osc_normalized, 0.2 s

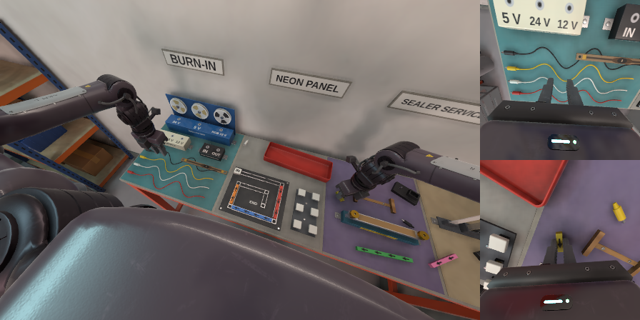R 485 -284 840, 0 0 -100, 55 -84 0, 11. L 375 478 923, 0 0 -100, 3 -100 0, 26. Base. Camera 121 26 1473, 51 19 -84, 35 -94 0

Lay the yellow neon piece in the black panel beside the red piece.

[0.001, -0.002, 0.014, 0.000, 0.000, 0.000, 0.84, 0.000, 0.000, 0.000, 0.000, 0.000, 0.000, 0.53, 0.000, 0.000, 0.000]
